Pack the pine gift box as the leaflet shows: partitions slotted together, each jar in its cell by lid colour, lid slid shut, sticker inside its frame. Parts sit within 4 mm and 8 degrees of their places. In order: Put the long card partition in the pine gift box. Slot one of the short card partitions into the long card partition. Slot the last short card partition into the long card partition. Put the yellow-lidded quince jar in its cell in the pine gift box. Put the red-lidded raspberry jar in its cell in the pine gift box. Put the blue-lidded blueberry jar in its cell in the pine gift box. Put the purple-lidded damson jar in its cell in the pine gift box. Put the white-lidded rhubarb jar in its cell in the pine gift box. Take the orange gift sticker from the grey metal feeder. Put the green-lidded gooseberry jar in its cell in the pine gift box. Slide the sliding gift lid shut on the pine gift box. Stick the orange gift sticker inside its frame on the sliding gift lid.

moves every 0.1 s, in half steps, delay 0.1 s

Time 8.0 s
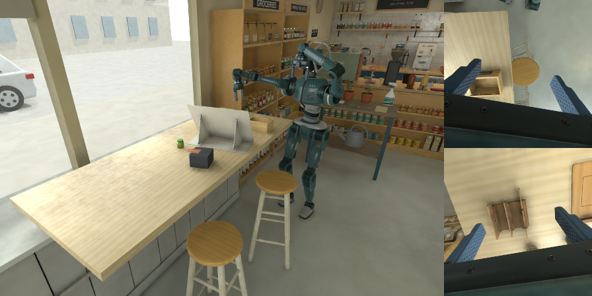C525 R536635779509599492449498414110e572599844 L643587735500600500564500423110e689566686

R488482500510506510500e503474484
R490484500508504508500e502480488
R494488500506502506500e502484490
R496492502504502504500e502488494
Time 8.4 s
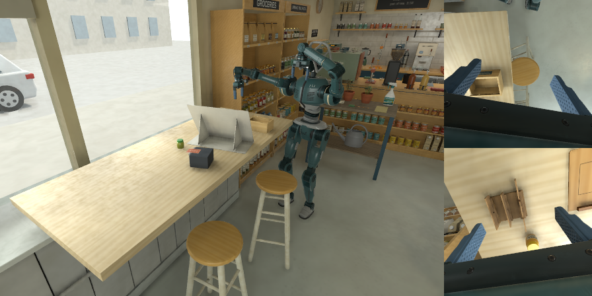C525 R533631779501600499446500416110e573593841 L643587735500600500564500423110e689566686

hold
R498498500
hold
hold
R502518500500500500460
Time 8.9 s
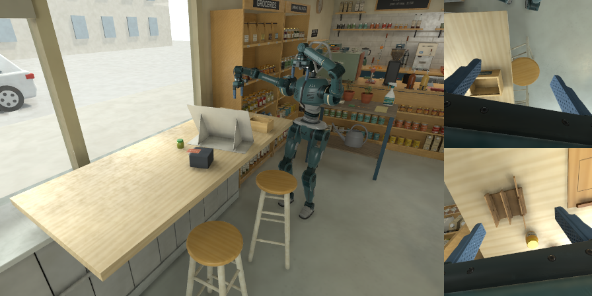C525 R533630779500600500445500416110e573592840 L643587735500600500564500423110e689566686

R502536500500500500460
R500558500500500500460
R500570500500502500460
R500562500500502500460
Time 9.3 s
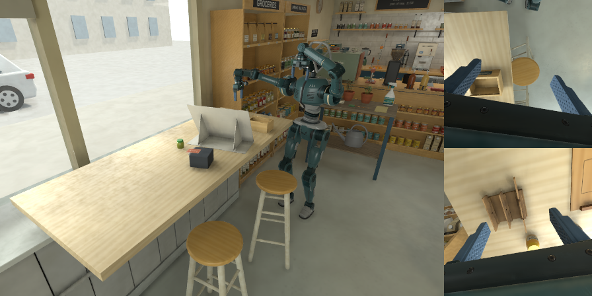C525 R533638779500600500445500416089e572595842 L643587735500600500564500423110e689566686

R500544500500500500460
R500522500500500500461
hold
R500500500
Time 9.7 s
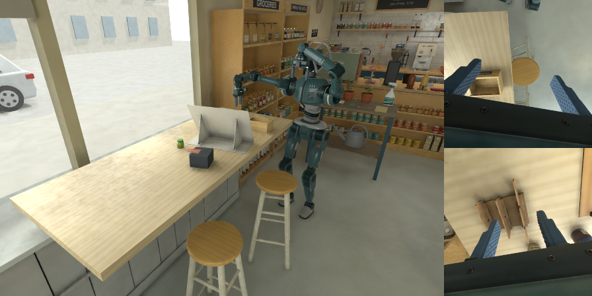C525 R533648779500600500445500417053e572599843 L643587735500600500564500423110e689566686

hold
hold
R492514504
R484530509
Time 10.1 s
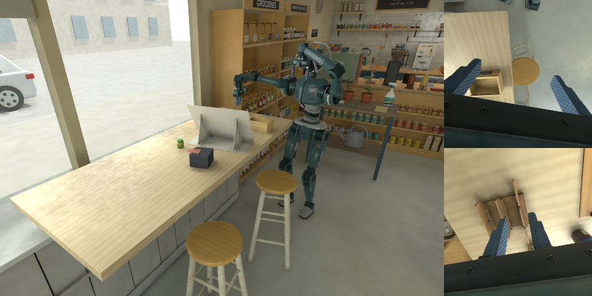C525 R533648779500600500445500417032e572599843 L643587735500600500564500423110e689566686

R475548515e498512502
R471558517e496516500
R475560515e496518500
R484556509
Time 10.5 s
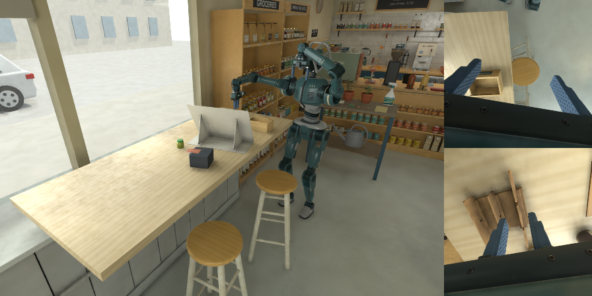C525 R528657782500600500445500417032e571602843 L643587735500600500564500423110e689566686

R492546504
R498536502
R500520500
R502506500
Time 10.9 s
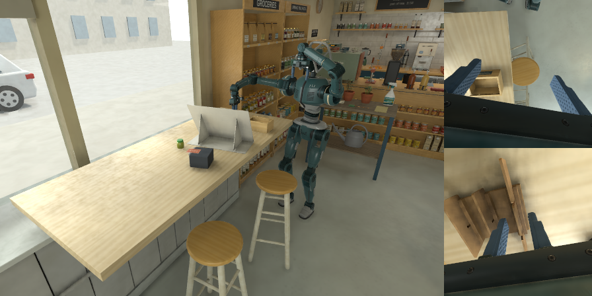C525 R526668783500600500445500417032e570606843 L643587735500600500564500423110e689566686

hold
hold
R500500500500500500468
hold
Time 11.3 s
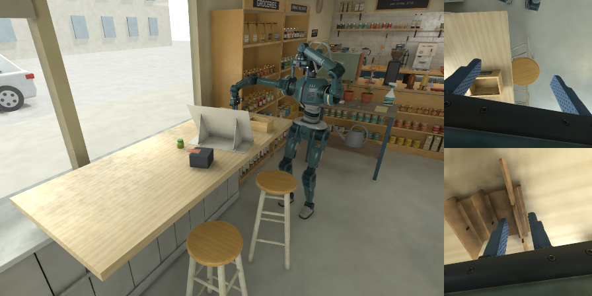C525 R526669783500600500445500417032e570606843 L643587735500600500564500423110e689566686

hold
hold
hold
hold
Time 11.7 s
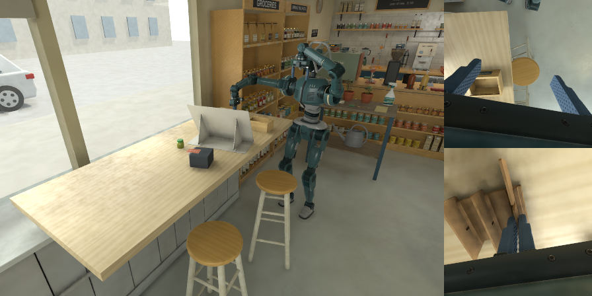C525 R526669783500600500445500417003e570606843 L643587735500600500564500423110e689566686

hold
hold
hold
hold
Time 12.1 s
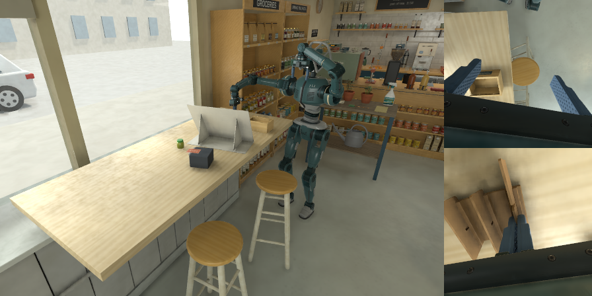C525 R526669783500600500445500417002e570606843 L643587735500600500564500423110e689566686

hold
hold
hold
hold
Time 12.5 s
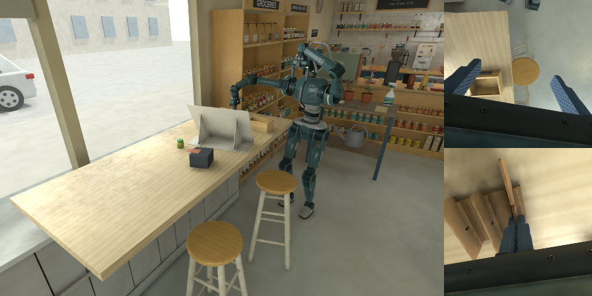C525 R526669783500600500445500417002e570606843 L643587735500600500564500423110e689566686

R500480500
R500458496
R511438482
R523430465
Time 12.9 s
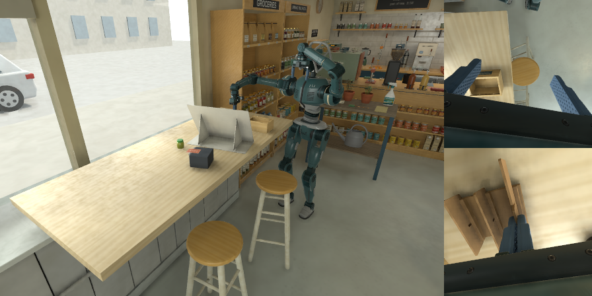C525 R526664783500600500445500417002e571605843 L643587735500600500564500423110e689566686

R540438440e499468468
R553454418e498468452
R558462408e496474440
R560464404e499476434
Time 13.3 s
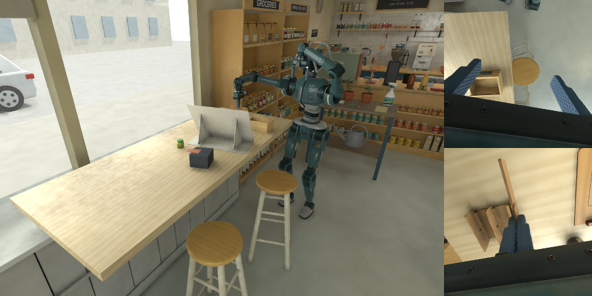C525 R534651770500600500445500417002e570598836 L643587735500600500564500423110e689566686

R560470404e501478428
R562476402e505482426
R562486404e509484422
R562490402e513488418
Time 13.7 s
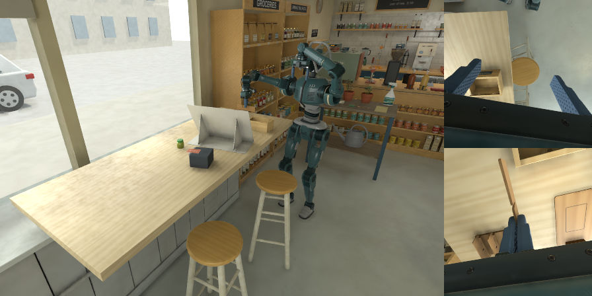C525 R548644749500600500445500417002e571594821 L643587735500600500564500423110e689566686

R562492400e517492415
R562498400e524494411
R560502406e529496415
R553502414
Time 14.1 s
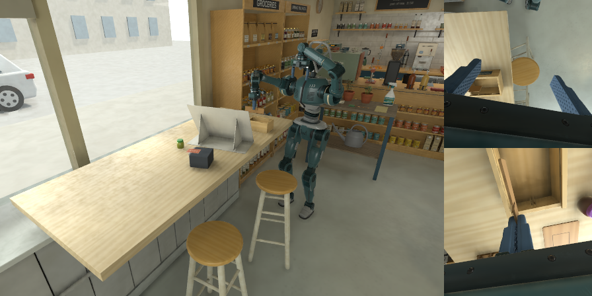C525 R562643728500600500445500417002e575591801 L643587735500600500564500423110e689566686

R541502434
R528502455498500498500
R513502478
hold
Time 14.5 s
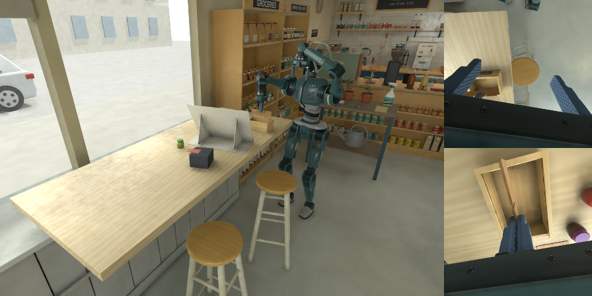C525 R572643713500600500445500417002e581592787 L643587735500600500564500423110e689566686

hold
hold
R490510508500500502500
R481522513502502502500
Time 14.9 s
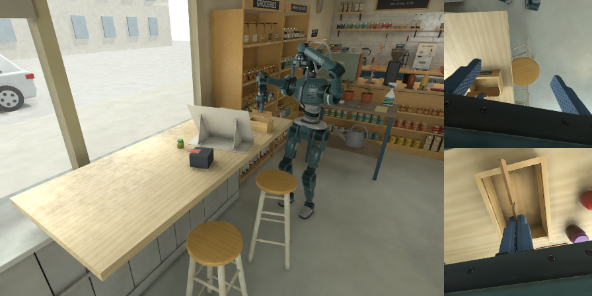C525 R572644712501600499445500417002e582593787 L643587735500600500564500423110e689566686

R484526511
R492524506
R498522502
R500522500
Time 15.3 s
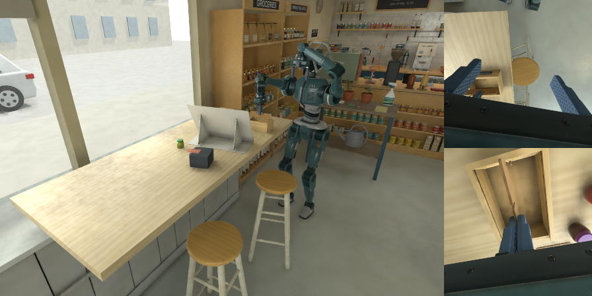C525 R569649714500600500444500417002e580595788 L643587735500600500564500423110e689566686

R500522500
R498520500
R500512500
hold
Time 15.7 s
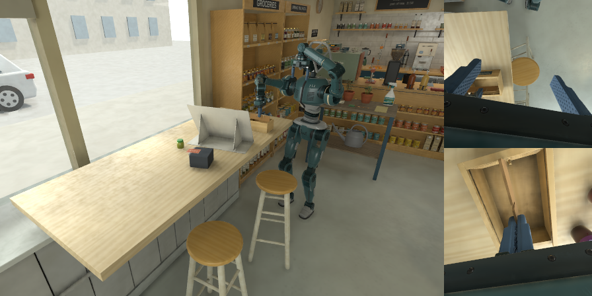C525 R569653714500600500444500417002e579597789 L643587735500600500564500423110e689566686

hold
hold
R500514498
R500530498e500504500
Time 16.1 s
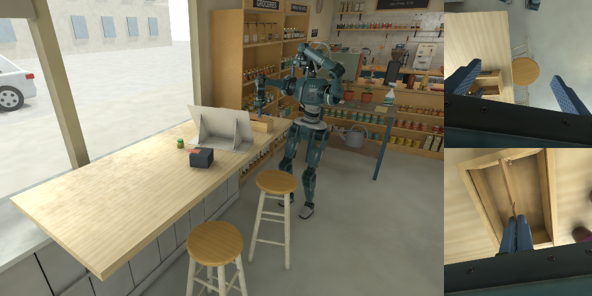C525 R569654714500600500444500417002e579597789 L643587735500600500564500423110e689566686

R500534500e498508500
R500528500
R500524500
R498522500
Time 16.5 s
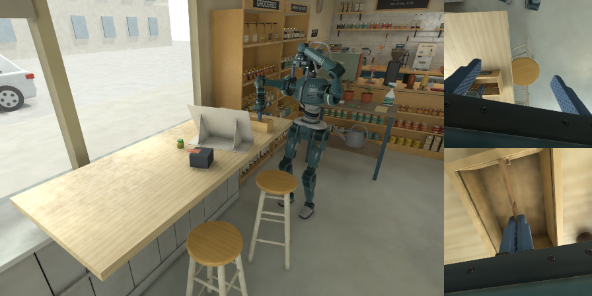C525 R569661714500600500444500417002e579599788 L643587735500600500564500423110e689566686

R498524500
R500528500
R500526500
R500522500
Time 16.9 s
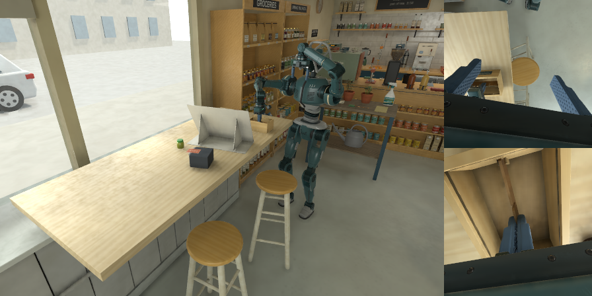C525 R569666714500600500444500417002e578602788 L643587735500600500564500423110e689566686

R500516500
R500514500
hold
hold
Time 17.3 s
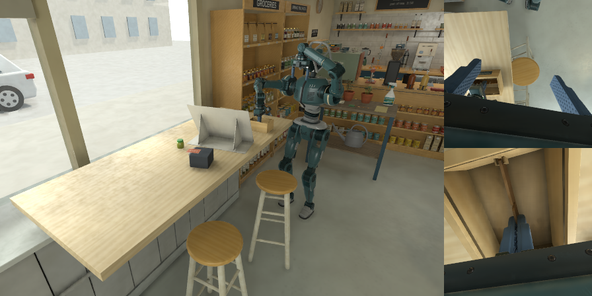C525 R569669714500600500444500417002e578604788 L643587735500600500564500423110e689566686

hold
R500502500500500500514
hold
hold
hold
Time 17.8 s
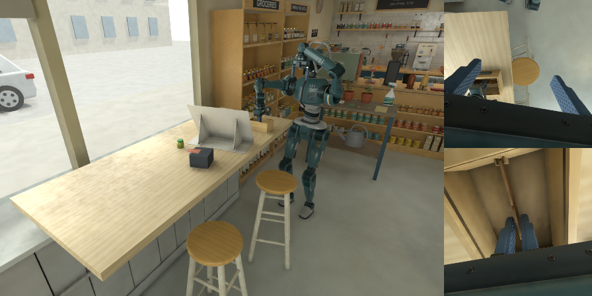C525 R569670714500600500444500417015e578604788 L643587735500600500564500423110e689566686

hold
hold
R500482500
R500462500
R500440500
